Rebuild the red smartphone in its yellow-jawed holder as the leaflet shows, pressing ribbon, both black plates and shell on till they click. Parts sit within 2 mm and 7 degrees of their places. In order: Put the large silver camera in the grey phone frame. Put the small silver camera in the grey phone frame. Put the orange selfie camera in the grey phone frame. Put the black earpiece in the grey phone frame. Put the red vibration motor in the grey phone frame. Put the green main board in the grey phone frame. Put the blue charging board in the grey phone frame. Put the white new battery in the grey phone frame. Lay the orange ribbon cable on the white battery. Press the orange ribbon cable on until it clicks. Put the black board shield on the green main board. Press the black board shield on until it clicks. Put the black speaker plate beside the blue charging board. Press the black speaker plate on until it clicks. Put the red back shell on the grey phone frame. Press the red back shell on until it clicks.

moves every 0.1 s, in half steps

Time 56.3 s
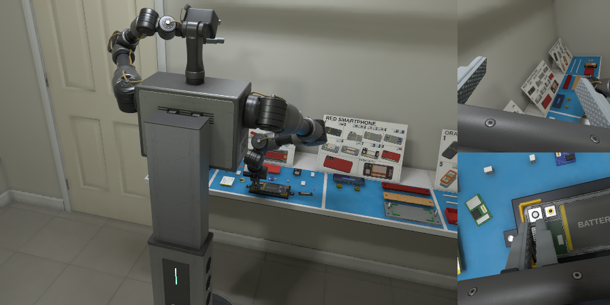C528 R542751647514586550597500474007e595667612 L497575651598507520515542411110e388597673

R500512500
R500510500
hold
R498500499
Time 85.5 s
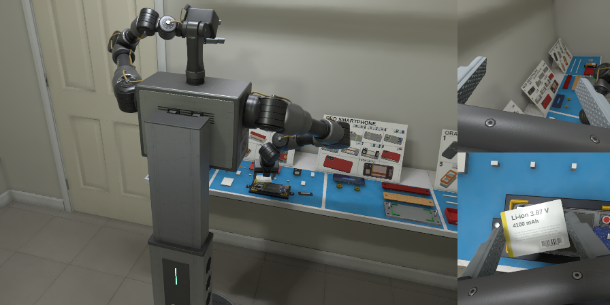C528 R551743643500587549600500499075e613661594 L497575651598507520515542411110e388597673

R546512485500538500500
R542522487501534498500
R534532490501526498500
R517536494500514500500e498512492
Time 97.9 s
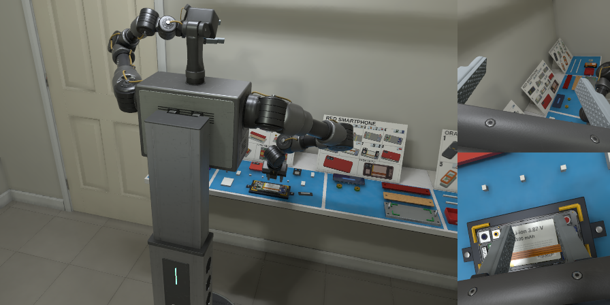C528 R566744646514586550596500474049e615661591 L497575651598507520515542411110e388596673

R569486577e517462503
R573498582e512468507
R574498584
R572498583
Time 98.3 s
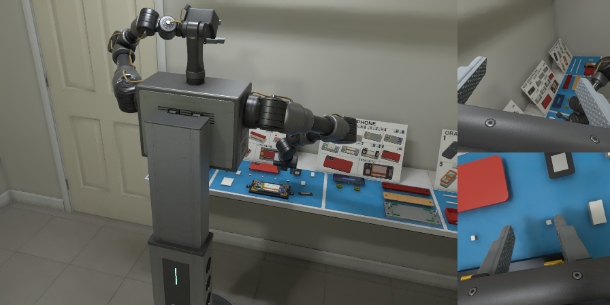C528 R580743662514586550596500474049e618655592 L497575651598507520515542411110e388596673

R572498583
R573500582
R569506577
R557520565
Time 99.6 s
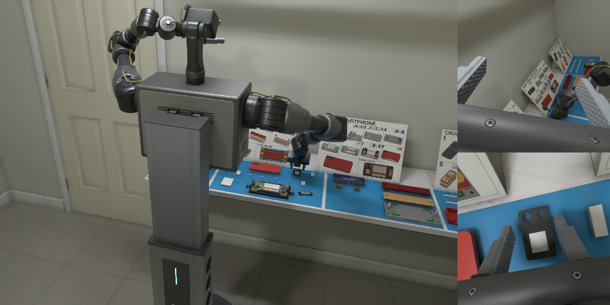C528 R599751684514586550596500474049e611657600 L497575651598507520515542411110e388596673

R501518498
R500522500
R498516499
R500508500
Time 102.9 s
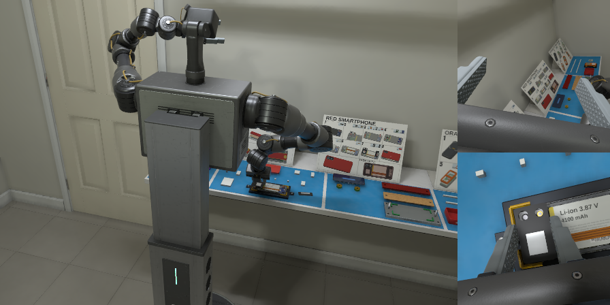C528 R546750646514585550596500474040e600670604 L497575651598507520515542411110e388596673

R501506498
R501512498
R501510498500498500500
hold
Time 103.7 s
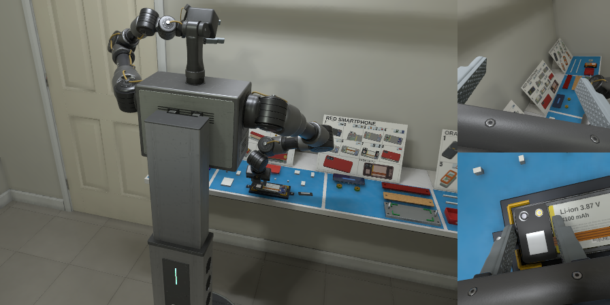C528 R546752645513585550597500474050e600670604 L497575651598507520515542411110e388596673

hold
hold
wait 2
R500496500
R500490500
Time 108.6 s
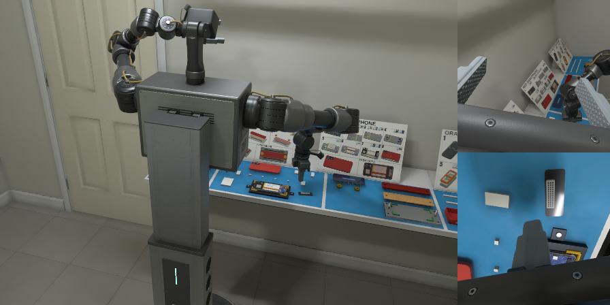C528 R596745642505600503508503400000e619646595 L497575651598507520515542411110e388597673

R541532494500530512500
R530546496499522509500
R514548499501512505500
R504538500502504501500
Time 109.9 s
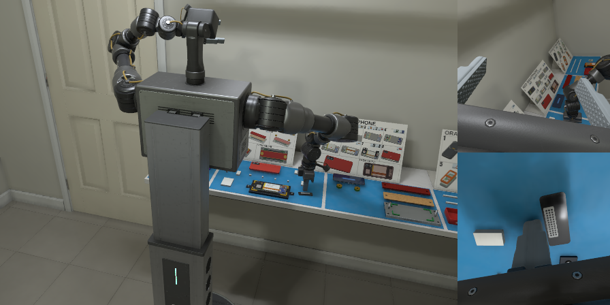C528 R601758641500600504494504400000e619653591 L497575651598507520515542411110e388597673

hold
R498504499
hold
hold
R499502490500502500500
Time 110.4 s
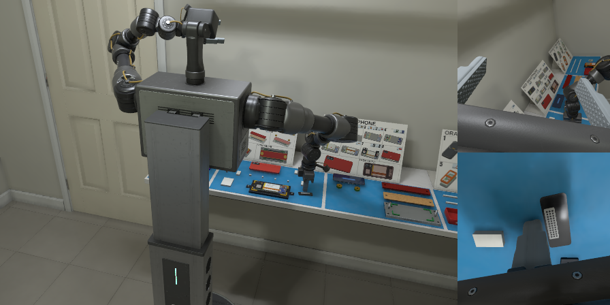C528 R601758641500600504494504400000e618653592 L497575651598507520515542411110e388597673

R498502483500506500500
R498502476
R500502472499504502500
R500502477
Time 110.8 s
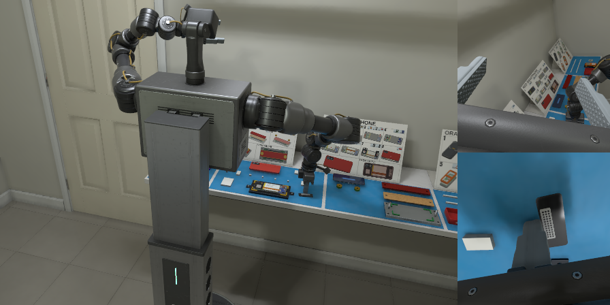C528 R601758637500600504491504400000e620653589 L497575651598507520515542411110e388597673

R499502478
R497502477
R497502477
R497502477
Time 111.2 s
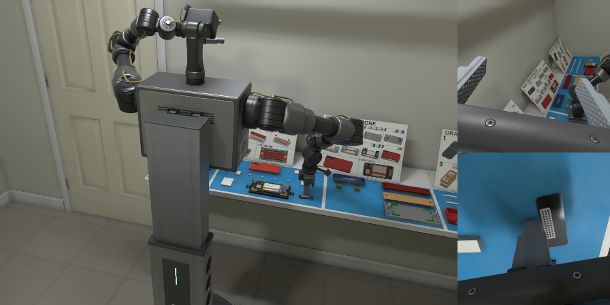C528 R600758632500600504491504400000e622653585 L497575651598507520515542411110e388597673

R498502476
R499502478
R499502478
R500502477
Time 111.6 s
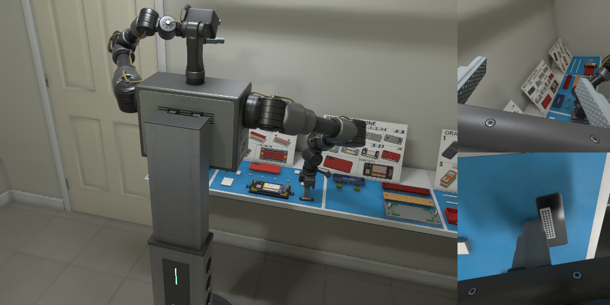C528 R600758628500600504491504401000e623653582 L497575651598507520515542411110e388597673

R500502477
R501502478500506500500
R506502478500512500500
R505502480500520500500
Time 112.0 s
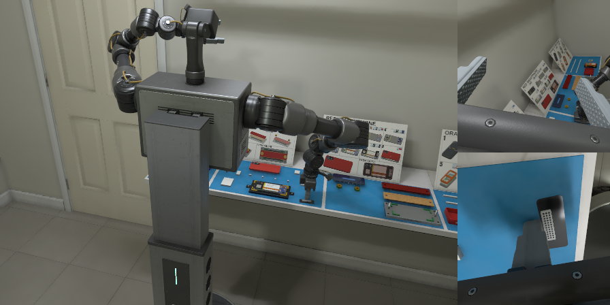C528 R601758624500600504485504401000e625653578 L497575651598507520515542411110e388597673

R502502480500526500500
R496502479500520500500
R491502479500510500500
R492502482500504500500
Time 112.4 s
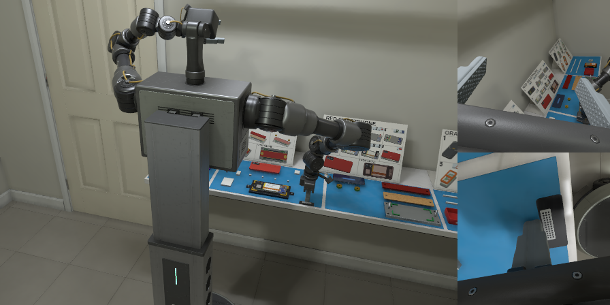C528 R600758620501600504474504403000e626653575 L497575651598507520515542411110e388597673

R494502487
R499500495
R501496503
R501490505
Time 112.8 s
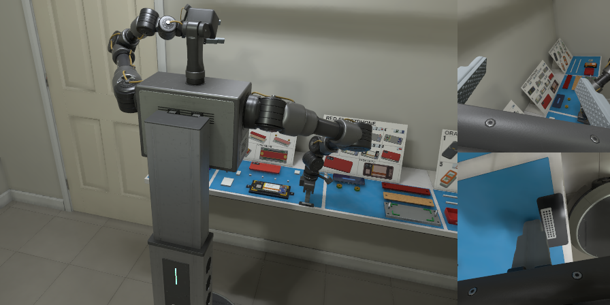C528 R600758619501600504474504404000e626653574 L497575651598507520515542411110e388597673

R501484505
R501486503
hold
hold
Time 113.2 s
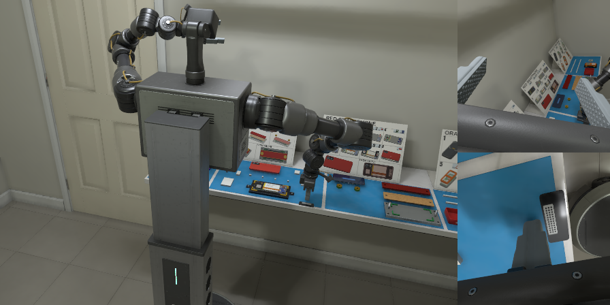C528 R600756619501600504474504404000e626651574 L497575651598507520515542411110e388597673

hold
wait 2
R498476499498498499540
R499456497499492497540
R501454498499480495540
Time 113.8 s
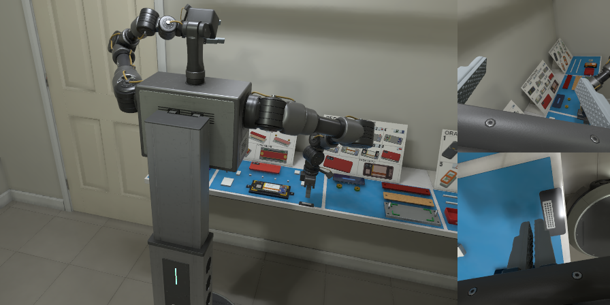C528 R600750619502600503478504403012e627649573 L497575651598507520515542411110e388597673

R500466496497468494540
R500478496498462492540
R500486496499460490540
R499494495499460490529
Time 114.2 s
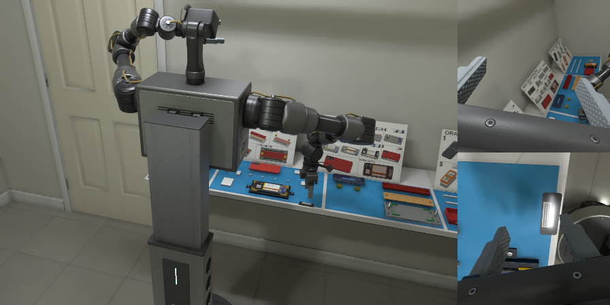C528 R600746618507600503504503400070e628647574 L497575651598507520515542411110e388597673

R499496495499460490500
R499498495501460491500e501494503
R499498495502458492500
R500500493503460490500
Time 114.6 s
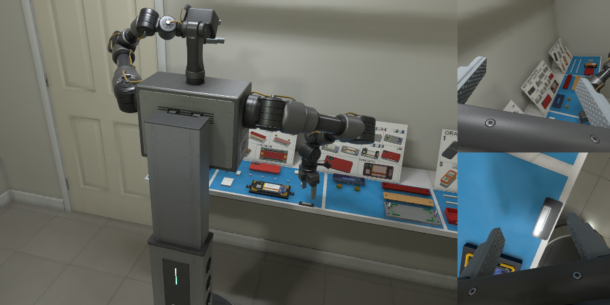C528 R600745617512599507533502406077e628646574 L497575651598507520515542411110e388596673

R498500492503460490500
R498500492503460490500
R498498492503460490500
R499498495505460491500
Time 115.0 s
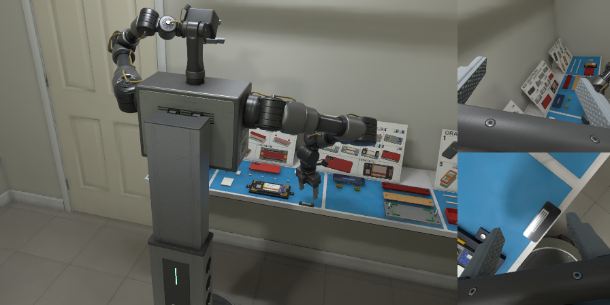C528 R599745616516598513558501418077e628646572 L497575651598507520515542411110e388597673

R497498494505460491500
R497500494507460492500
R497500494506460494500
R498500492507460495500
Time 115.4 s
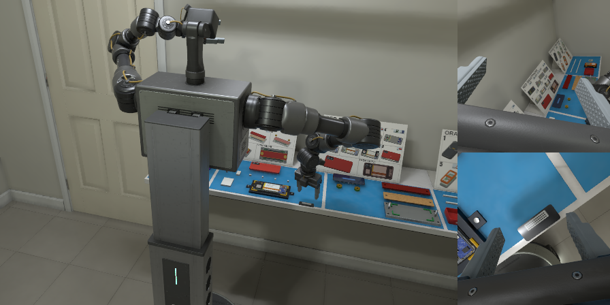C528 R599745614516596521578501438077e630646566 L497575651598507520515542411110e388597673

R498500492507458495500
R496506491508458493500
R497510494508460493500e506494462
R496520491509464496500
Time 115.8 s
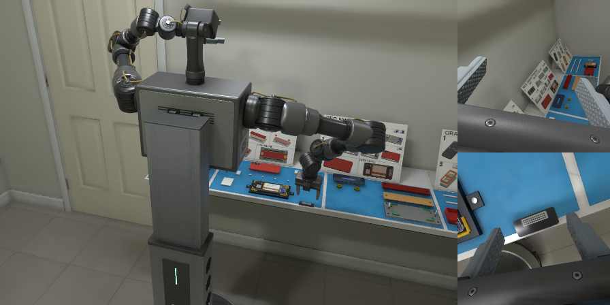C528 R598747613513594531593500463077e631645558 L497574651598507520515542411110e388597673

R497528494508470498500
R498536496504480500500
R500534500
R498524499
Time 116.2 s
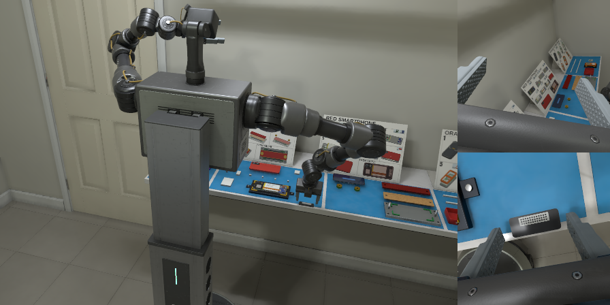C528 R598754612509593534596500474077e631647555 L497575651598507520515542411110e388596673

hold
hold
hold
hold
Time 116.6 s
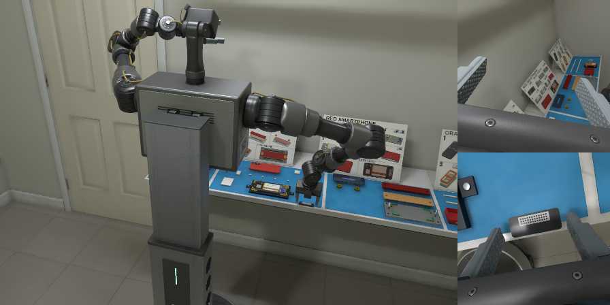C528 R598754612509593535596500474077e631648555 L497575651598507520515542411110e388596673

R501510498
R501518498
R499520497
R498514499
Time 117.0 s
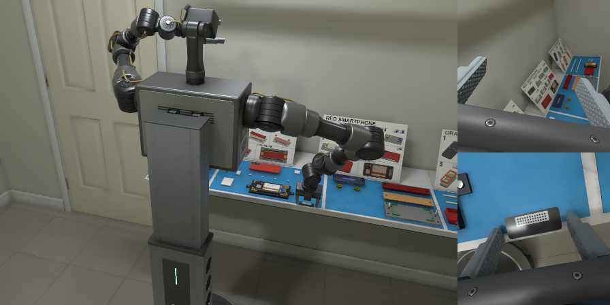C528 R598757612509593534596500474077e630649555 L497575651598507520515542411110e388596673

R498508499
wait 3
R500502500500500500487
hold
hold
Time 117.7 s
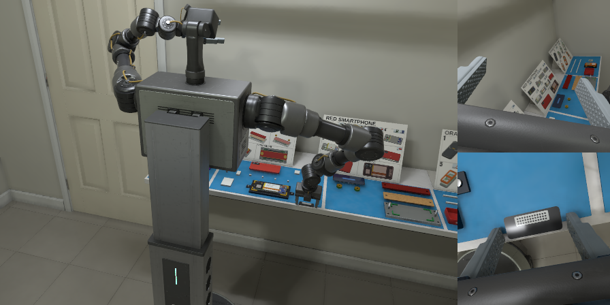C528 R598758612510593535596500474076e630650555 L497575651598507520515542411110e388596673

hold
hold
hold
R499490502500500500496
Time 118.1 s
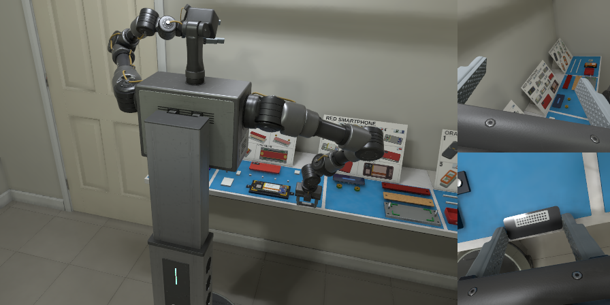C528 R598758611509593534596500474067e630650555 L497575651598507520515542411110e388596673

R499466502
R497446505500508500500
R489436512500522500500
R482444519500534500500
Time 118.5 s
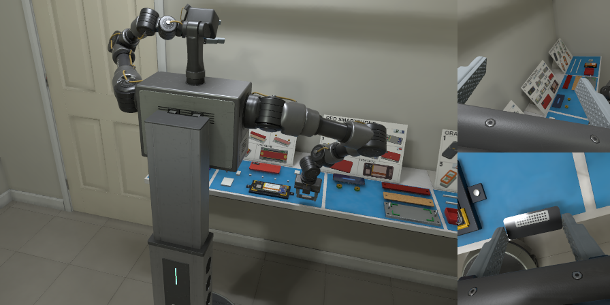C528 R596747613512593534593501464067e631646555 L497574651598507520515542411110e388596673

R479464525498538499500e494502566
R478484526498540499500e486512584
R478494526498542499500e480518595
R479500525498544499500
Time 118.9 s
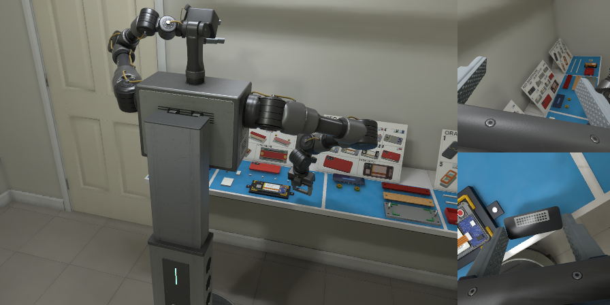C528 R592744618521593529580501440067e629648569 L497575651598507520515542411110e388596673

R479500525498542499500
R479500525501542498500
R477500524501542498500e452504606
R475500523498542499500e448488613
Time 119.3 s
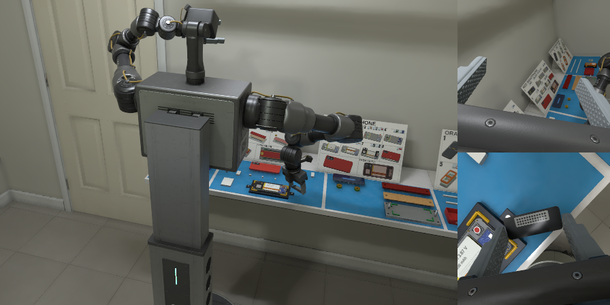C528 R587744623528593522559501420067e621651588 L497575651598507520515542411110e388596673

R476500525498544499500e444478613
R477500524498544499500e442476600
R477500524498542499500e440472592
R475500523498542499500e439468585
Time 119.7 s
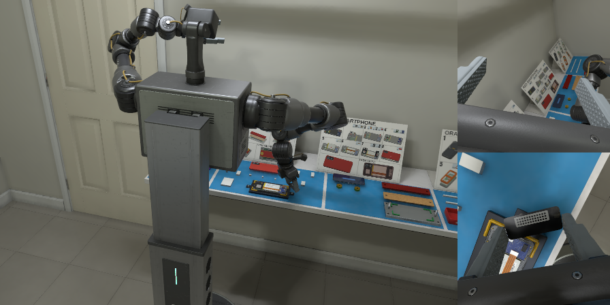C528 R582744627534593512533500406067e610646608 L497575651598507520515542411110e388596673

R475500523500542500500e442470573
R474498522500542500500e447476559
R475500520500542500500e449480552
R475502523500542500500e455488541
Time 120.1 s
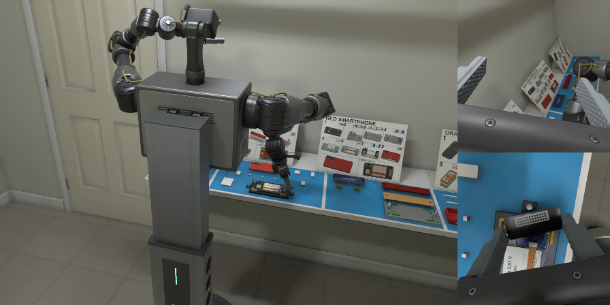C528 R577744632536593502504500400067e599641621 L497575651598507520515542411110e388596673

R475504523500542500500e460496532
R475508520499538502500e462496529
R478516517500534500500e461500528
R485524514500526500500
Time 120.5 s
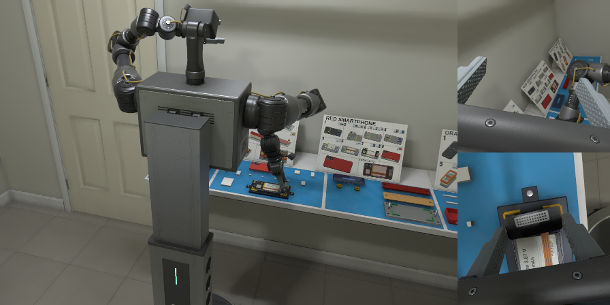C528 R573746636535593493478500402067e591640627 L497575651598507520515542411110e388597673

R491532508500514500500
R495528504500506500500
hold
R500504500
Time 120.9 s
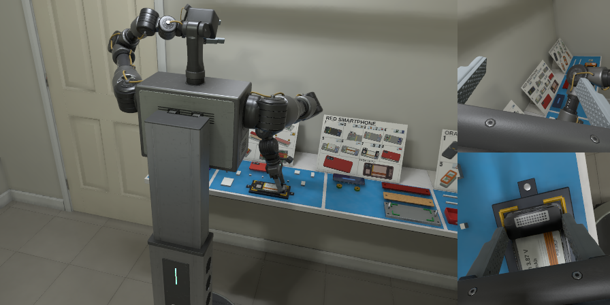C528 R572751637535593491474500404067e588644628 L497575651598507520515542411110e388596673

hold
hold
R501506498500502500500
R501512498
R501510498
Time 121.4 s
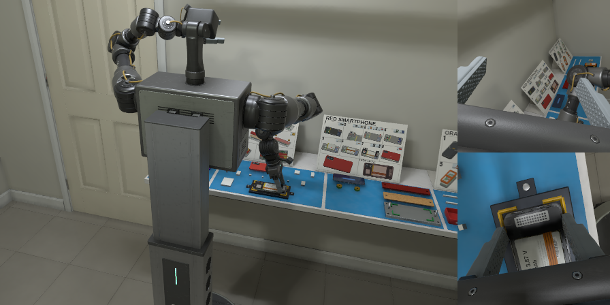C528 R572752636535593490473500404067e588645628 L497575651598507520515542411110e388597673

hold
hold
R500500500500500500510
R500500500500500500505
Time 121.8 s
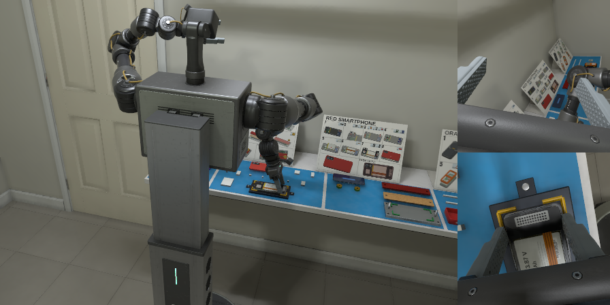C528 R572752636535593490473500404067e588645628 L497575651598507520515542411110e388597673

hold
hold
R500498500
R500492500
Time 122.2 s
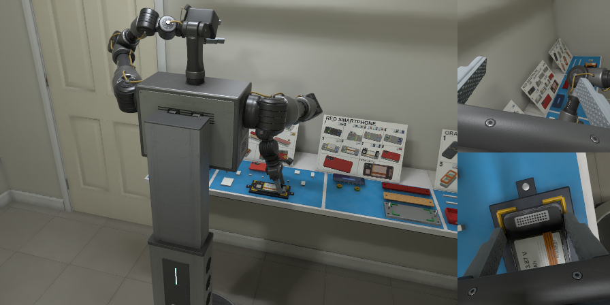C528 R572752637535593490473500404072e588645628 L497575651598507520515542411110e388597673

R500488500
R500490500
hold
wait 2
R500500500500500500460
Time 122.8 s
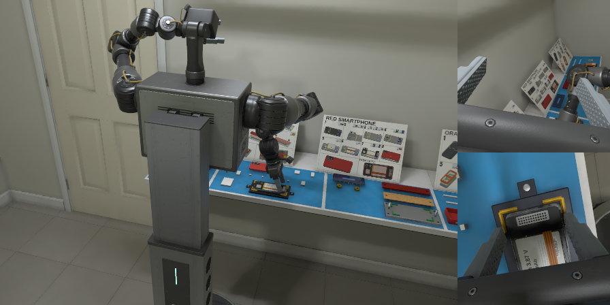C528 R572751637535593490473500404072e588644628 L497575651598507520515542411110e388597673

R500500500500500500460
R500500500500500500460
R500500500500500500460
R500500500500500500470
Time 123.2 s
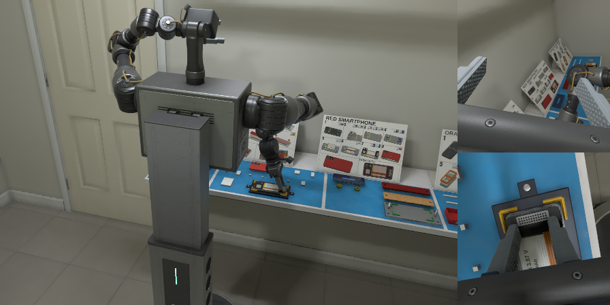C528 R572751637535593490473500404028e588644628 L497575651598507520515542411110e388597673

hold
hold
hold
R504500498
R512500495
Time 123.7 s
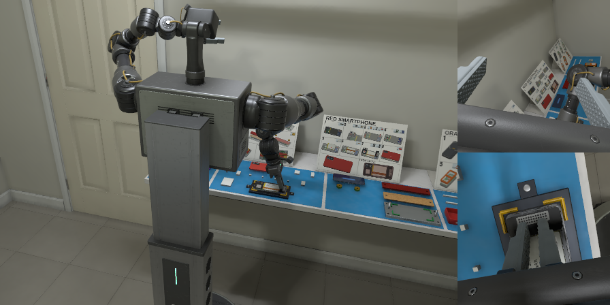C528 R572751636535593490473500404012e588644628 L497575651598507520515542411110e388597673

R517502494
R516508496
R511514497
R505516499
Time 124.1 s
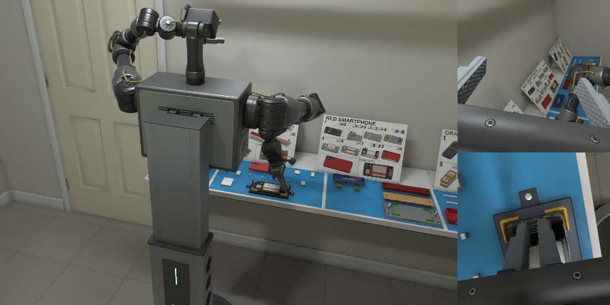C528 R575752636535593490473500404012e591645626 L497574651598507520515542411110e388596673

R503516499
hold
hold
hold
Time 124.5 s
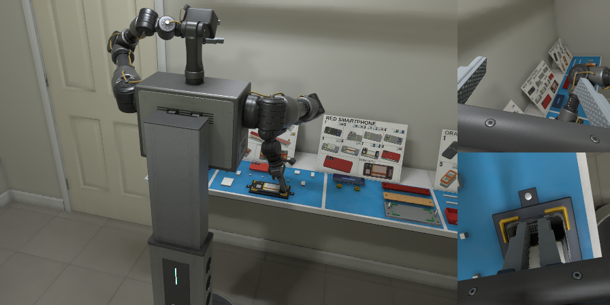C528 R575752636535593490473500404012e590645626 L496574650598507520515542411110e388597673

R503490499499500502540
R502468501500496500540
R500452512500484500540
R493452519501470498540
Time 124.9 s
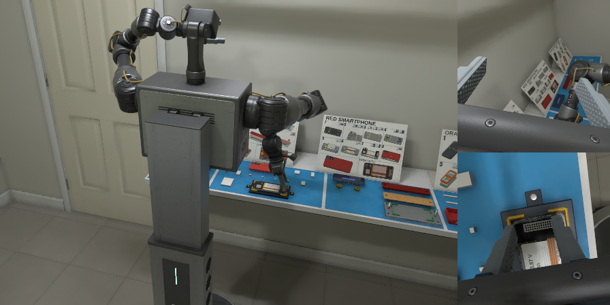C528 R575746637535593493480500402051e592641626 L497575651598507520515542411110e388597673

R490464524499462497540
R491480527499460497527e484474516
R493492528499460497500e486484513
R493498528499460497500e488492509
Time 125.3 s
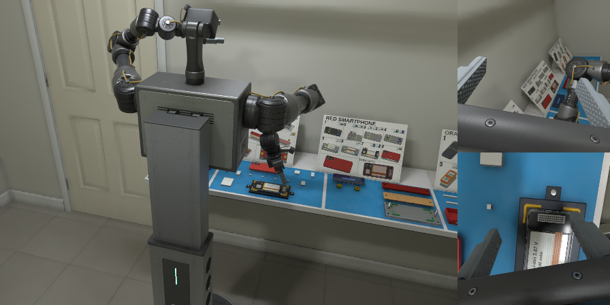C528 R573742643538593503508500400085e590636629 L497575651598507520515542411110e388597673

R491500527501458498500e492492507
R491500527501458498500e495492504
R490498524501460498500
R489498526501460498500e508506493
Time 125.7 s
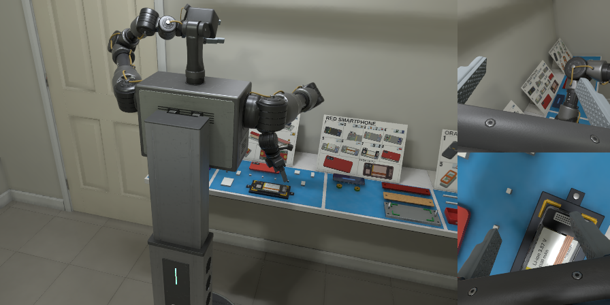C528 R571742648536592514536500407085e588635630 L497574651598507520515542411110e388596673

R491500527501458498500e514514487
R493502528501458498500e523520481
R491500527504460498500e525518480
R492500526504460498500
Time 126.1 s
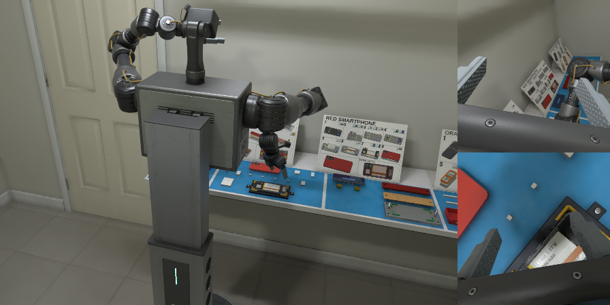C528 R570742654532591525561500421085e592638627 L497575651598507520515542411110e388596673

R490500524503458499500e522504483
R489498526503458499500e530508476
R489498526503460499500e531510474
R489500526503460499500
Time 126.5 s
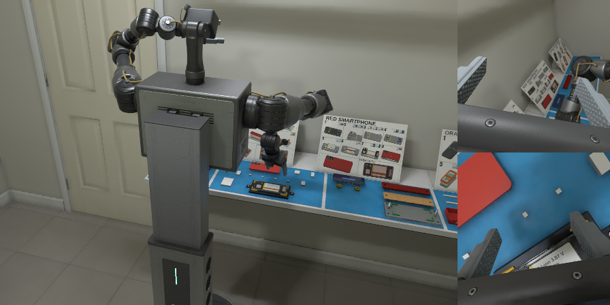C528 R567742659525591534581500442085e597639623 L497575651598507520515542411110e388597673

R489500526503458499500
R489500526503458499500
R488498525503458499500
R489498523503458499500e531508470
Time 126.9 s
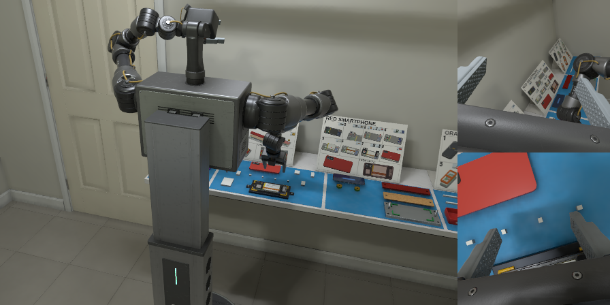C528 R565742664514590541595500468085e601638620 L497575651598507520515542411110e388597673

R490498524503458499500
R491500523502458501500
R489500523502458501500
R489500523502460501500
